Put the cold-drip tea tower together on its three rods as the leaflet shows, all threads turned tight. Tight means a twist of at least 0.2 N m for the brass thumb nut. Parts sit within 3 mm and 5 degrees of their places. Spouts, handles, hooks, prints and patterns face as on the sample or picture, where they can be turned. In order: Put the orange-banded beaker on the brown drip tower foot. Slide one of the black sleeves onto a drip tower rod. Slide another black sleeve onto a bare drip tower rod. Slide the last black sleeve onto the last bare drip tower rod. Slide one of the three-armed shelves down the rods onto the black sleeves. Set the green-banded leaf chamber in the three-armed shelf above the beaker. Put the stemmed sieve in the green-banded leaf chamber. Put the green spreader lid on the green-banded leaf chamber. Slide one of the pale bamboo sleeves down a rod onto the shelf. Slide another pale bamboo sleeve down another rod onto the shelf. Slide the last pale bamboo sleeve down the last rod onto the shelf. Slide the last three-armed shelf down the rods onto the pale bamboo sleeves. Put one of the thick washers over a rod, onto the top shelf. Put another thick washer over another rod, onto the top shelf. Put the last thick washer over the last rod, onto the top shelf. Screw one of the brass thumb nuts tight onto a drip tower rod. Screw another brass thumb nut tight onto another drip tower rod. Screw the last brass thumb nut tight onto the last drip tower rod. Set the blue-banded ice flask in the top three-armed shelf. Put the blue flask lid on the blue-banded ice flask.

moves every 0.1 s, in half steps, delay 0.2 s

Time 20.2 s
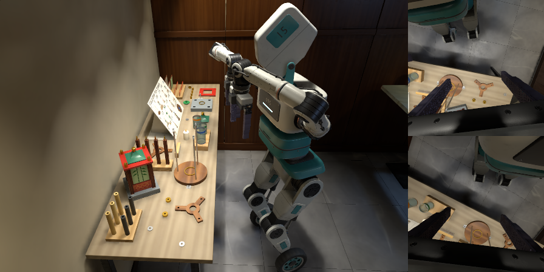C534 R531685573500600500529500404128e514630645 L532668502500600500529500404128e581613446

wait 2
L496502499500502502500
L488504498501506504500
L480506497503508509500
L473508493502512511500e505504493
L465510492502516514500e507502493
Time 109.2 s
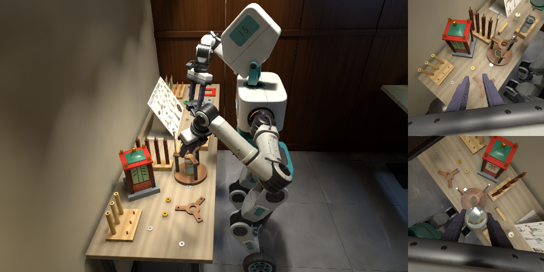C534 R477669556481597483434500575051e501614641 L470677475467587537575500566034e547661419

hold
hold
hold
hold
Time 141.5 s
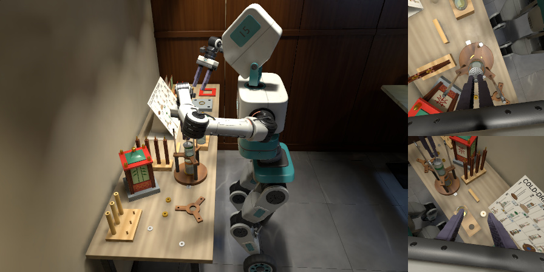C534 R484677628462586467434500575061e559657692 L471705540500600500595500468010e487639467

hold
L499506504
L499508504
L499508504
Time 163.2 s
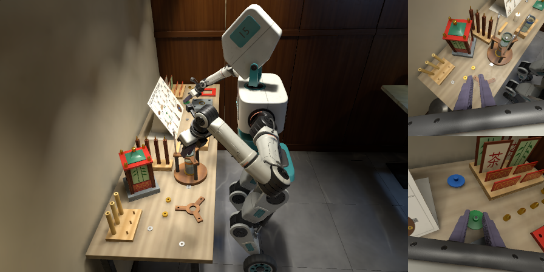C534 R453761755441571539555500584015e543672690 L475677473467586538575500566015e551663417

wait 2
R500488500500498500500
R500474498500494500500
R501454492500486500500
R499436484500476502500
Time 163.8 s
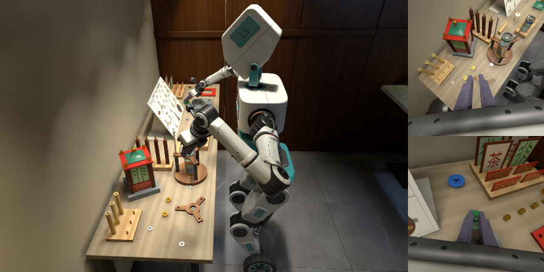C534 R453759755441571538554500584014e544671690 L475677473467586538575500566015e551663417

R500428467500468502500
R499430445500464500500
R501438423500462500500
R502450409500462500500
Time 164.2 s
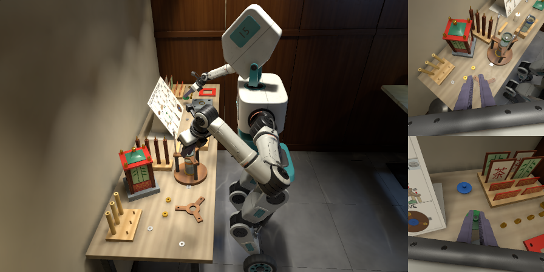C534 R454746749434571526537500593014e556667692 L475677473467586538575500566015e551663417

R502460397498462502500
R503466389498462500500
R503468387498462500500
R503470387498462500500
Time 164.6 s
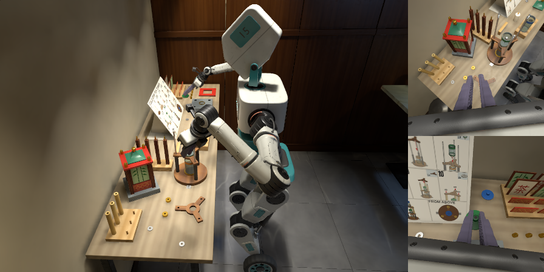C534 R454736729430571507510500600014e567665692 L475677473467586538575500566015e551663417

R503470387498462500500
R503468389498462500500
R503468389498462500500e510504500
R503468389498462500500e504506501
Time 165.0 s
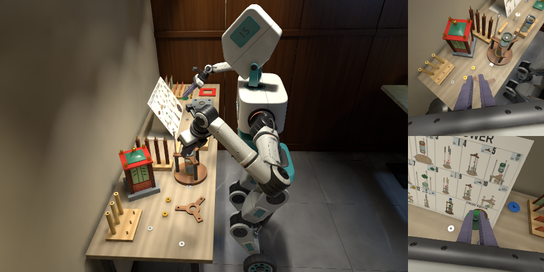C534 R455728705431571487481500598014e572663692 L475677473467586538575500566015e551663417

R505468389500462500500e498502502
R505468389500462500500e492498501
R505468389498462500500e484500501
R505466389498462500500e477500502
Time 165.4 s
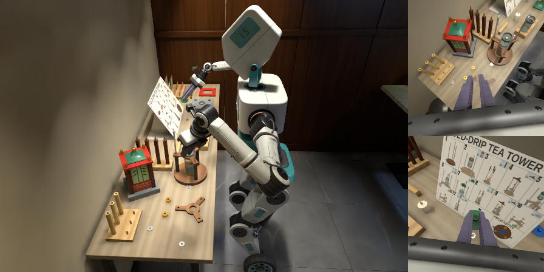C534 R456721681437571468455499589014e572664692 L475677473467586538575500566015e551663417

R505468389498462500500e469500503
R505468391498462500500
R505468391500462500500
R505468391500464500500
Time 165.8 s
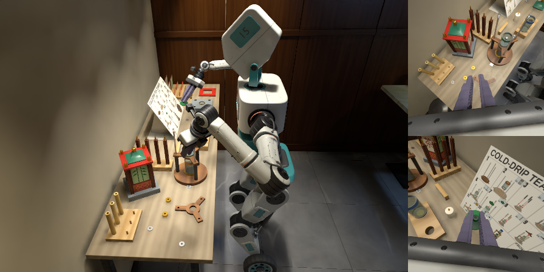C534 R458714656449571451431500573014e566664692 L475677473467586538575500566015e551663417

R507466392498464500500
R506466394498462500500e438492495
R506468394500462500500e430486492 Le504498501
R506468394500464500500e427488487
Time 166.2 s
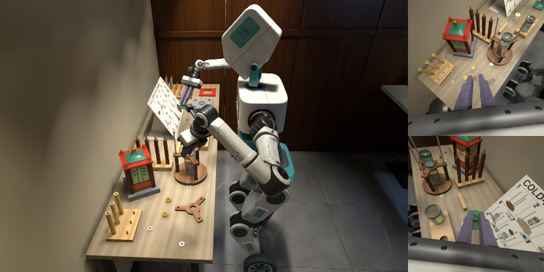C534 R459707633465571439414500551014e554663692 L475677473467586538575500566015e551662417

R508472394500464500500e424490483
R508478394498464500500e417490475
R511484392498464500500e416486469
R515490393498464502500
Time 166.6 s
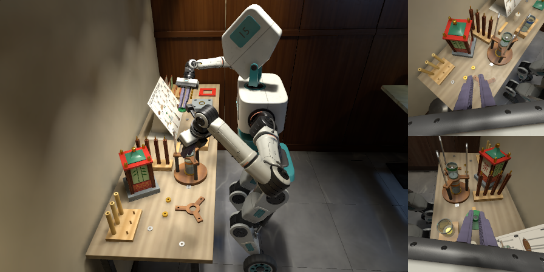C534 R461700609483571432403500524014e536660688 L475677473467586538575500566015e551663417

R517496393500462502500
R518502396500464500500
R516508409500470500500
R515510427498476500500
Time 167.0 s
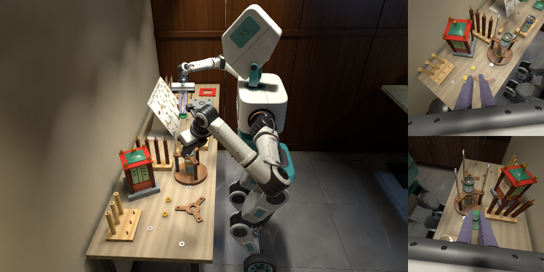C534 R464699585503571430400500496014e518659678 L475677473467586538575500566015e551663417

R511508447498484500500
R509506459
R510510453500498502500e479496480
R513514439e474490473
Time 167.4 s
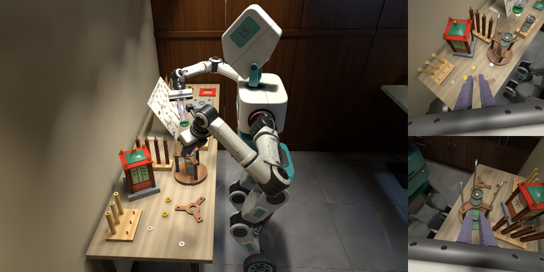C534 R467701571515571431402501480014e509660671 L475677473467586538575500566015e551663417

R514514429e471494469
R515514427
R514514429
R514514431
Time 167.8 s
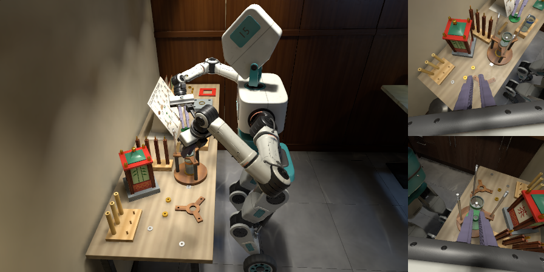C534 R470704557515571431402500479014e502659664 L475677473467586538575500566015e551663417

R512510443
R508508457
R504504476
R502502490
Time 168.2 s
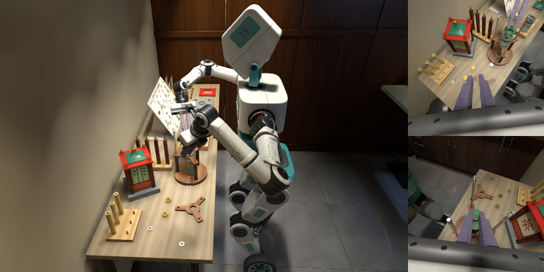C534 R473706543515571431402500479014e497659656 L475677473467586538575500566015e551663417

hold
hold
hold
hold
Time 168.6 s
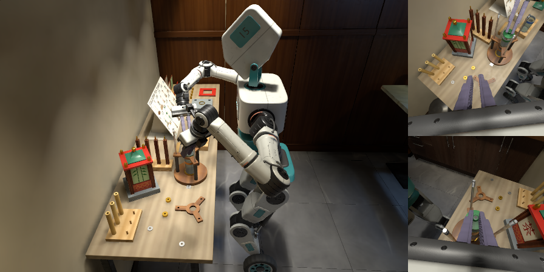C534 R473707541514571431402500480014e496659656 L475677473467586538575500566015e551663417

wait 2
R500502500
R500506502
R500510502
R500512502
R500510500
R500510500
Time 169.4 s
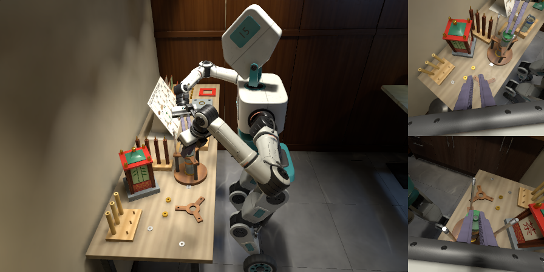C534 R473709541514571431402500480014e496660656 L475677473467586538575500566015e551663417

R500510500
R500512500
R500512500
hold
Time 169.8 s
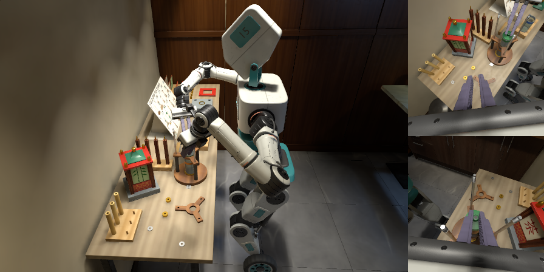C534 R473711541514571431402500480014e496661656 L475677473467586538575500566015e551663417

R500504500
hold
hold
R500500500
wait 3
R500500500500500500514 L487508496500496500523
R500498502 L471518489500490500500
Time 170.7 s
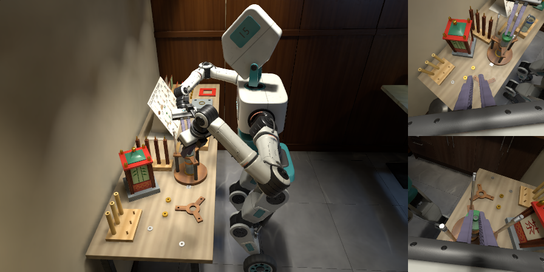C534 R473711541514571431402500480014e496661656 L475677473467586538575500566015e551663417

R496490510 L449530481500484500500
R496482522 L431540474500480500500
R494478525500502500500 L420548470500476500500
R494476525502504498500 L416550469500474500500
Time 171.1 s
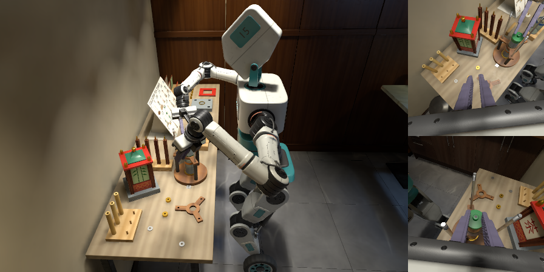C534 R473709544514571431402500480028e497661657 L465683469463587534567500574036e549662417

R491476531502508498500 L414550469500474502500
R488478536502512500500 L414550467500474502500
R485482538504514501500 L416550467500474502500
R480484543504514501500 L416552467498472502500
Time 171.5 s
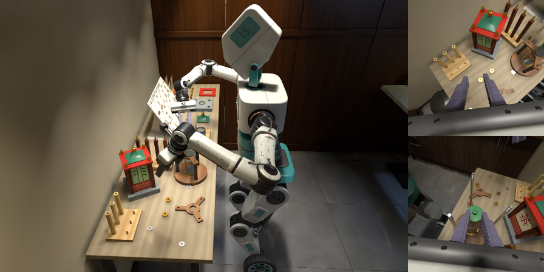C534 R471704550510571431401500486028e501658662 L447694462458587527552499585038e541661418

R475482563506520501500 L414552467498472502500
R471474582506528499500 L414550469500474502500e448488517
R477468596508532499500 L414548469500474502500e446492519
R482468600510534500500 L414546467500474502500e441494524
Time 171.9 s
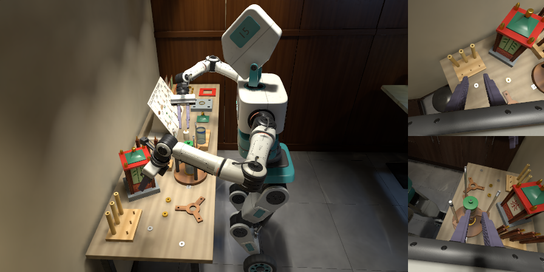C534 R465700564499574433400500502028e509655671 L429706455454587518535499594038e531659421

R491468600509536497500 L416552467500474502500e438500528
R501468598509534497500 L416548467500474502500
R510466595509534497500 L428542473500476502500
R518466595509534495500e573490533 L441534478498480502500
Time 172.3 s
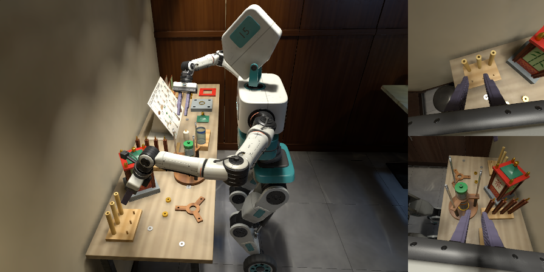C534 R463693586483578440404500528028e524651682 L410717448451587509516499599038e517659427

R528468594509534495500 L460522485498486502500
R539468592509536495500 L475512492500492502500
R547468589509536493500 L489504496
R552466586509532493500
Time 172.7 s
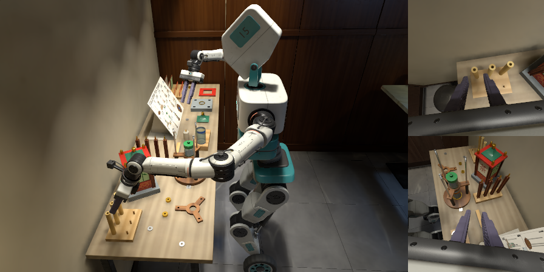C534 R469685607470582452415500553028e542652689 L401723444450587503505500600038e509660432

R554470576507530493500
R551476566505526495500
R540482548505518495500
R527488529505512497500
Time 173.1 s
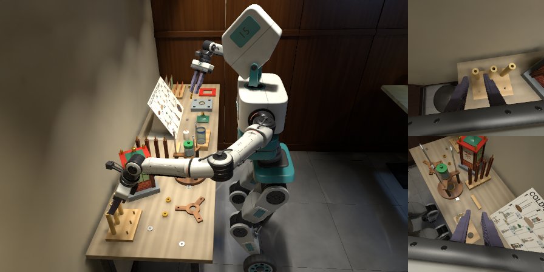C534 R480679624463585463430500571028e556656692 L401723444450587503505500600038e509660433

R512496512
hold
R500500500
hold
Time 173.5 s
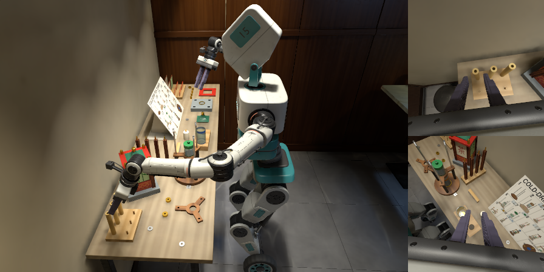C534 R484677628462586467434500575028e558658692 L401723444450587503505500600038e509660432

L498502500
L490514500
L482530501
L475542502
L473546501
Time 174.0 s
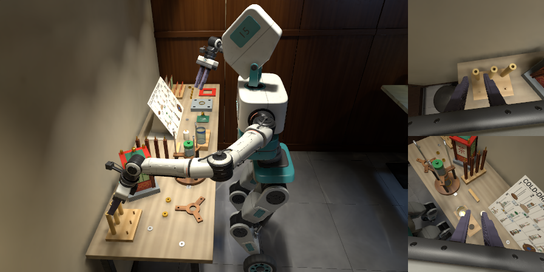C534 R484677628462587467434500575028e558658692 L399725444450587503505500600038e507661434

L473544501
L477540502
L486528502
L492512499
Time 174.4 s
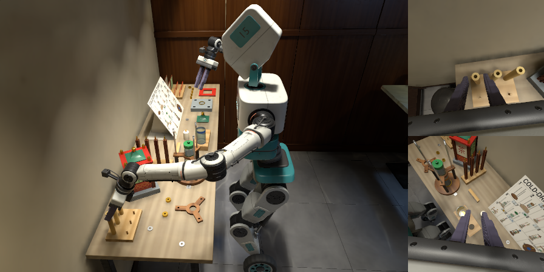C534 R484677628462587467434500575028e558658692 L393734444450587503505500600038e501666439

hold
L500500500
L500500500500500500471
L500500500
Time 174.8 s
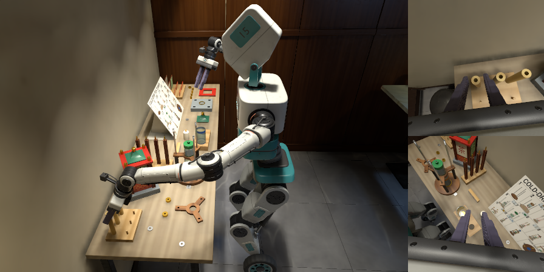C534 R484677628462587467434500575028e558658692 L392737444450587503505500600038e500667440

hold
hold
hold
hold
hold
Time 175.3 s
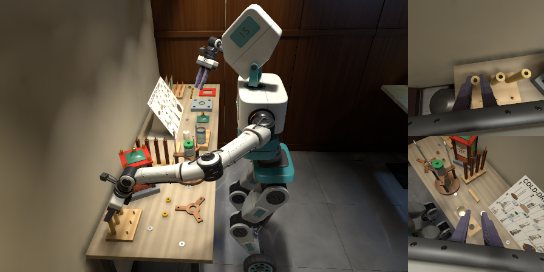C534 R484677628462587467434500575028e558658692 L392737444450587503505500600019e500667440

hold
L500484500
L500466500
L500458500
L504460503500502500500
L512456512500510500500
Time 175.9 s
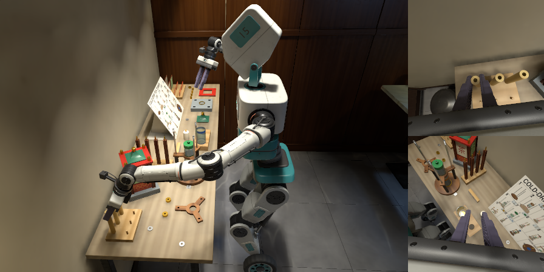C534 R484677628462587467434500575028e558658692 L392732444450587503505500600019e500664440

L526452525500516500500
L547448545500522500500
L563448560500528498500
L570448567500530498500
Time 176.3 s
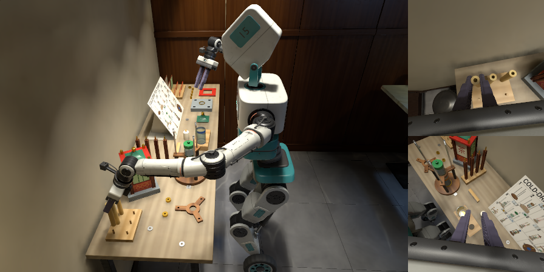C534 R484677628462587467434500575028e558658692 L396722448450586507514500599019e506660435

L571448569502530498500
L573446572502530498500
L573446572500530498500
L571446571500530498500
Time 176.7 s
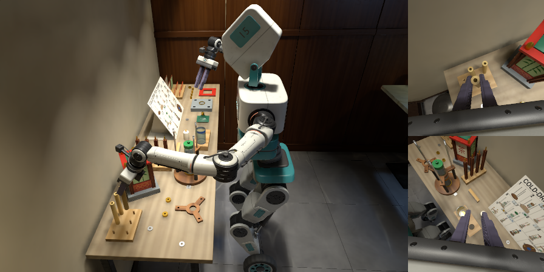C534 R484677628462587467434500575028e558658692 L411711463453586517535500594019e516658428

L571446569500530498500e520482491
L571446569502530498500
L573446570502530498500
L573446570500530498500
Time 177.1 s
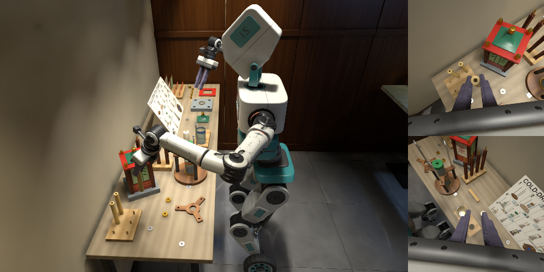C534 R484677628462587467434500575028e558658692 L427699478457586527554501584019e521655425

L571444571500530498500
L571444571500530498500
L571446569500530498500
L571446569502530498500
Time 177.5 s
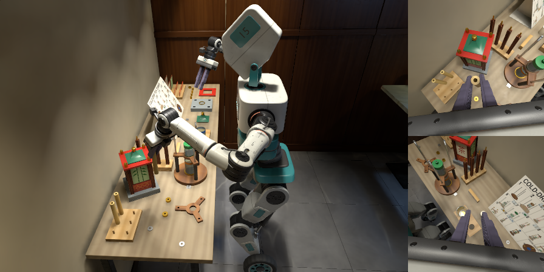C534 R484677628462587467434500575028e558658692 L442687493465587535571501570019e522652425

L573446570502530498500e490470512
L573444570500530500500
L571446567500530500500
L571446567500530498500
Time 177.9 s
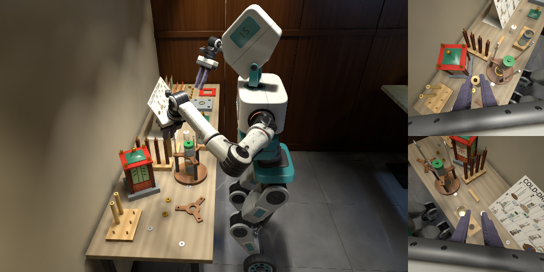C534 R484677628462587467434500575028e558658692 L458675508474587542585500552019e520646428

L570446567500528498500
L562452562502526500500
L552464550502522500500
L535488532502518498500
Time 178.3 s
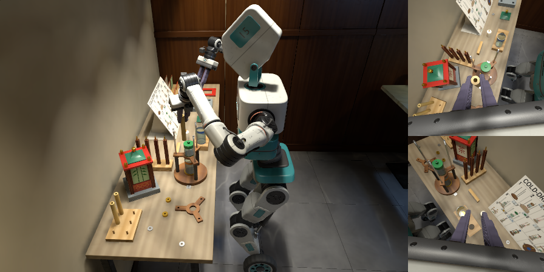C534 R484677628462587467434500575028e558658692 L473663523483587547594501533019e514639433

L519508518500514498500
L507510507
L502504502500502500500
hold
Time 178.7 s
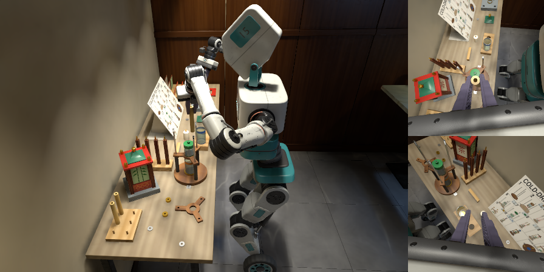C534 R484677628462587467434500575028e558658692 L480661529490587549598500521019e512638435

hold
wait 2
L500516500
L500530500
L500528500
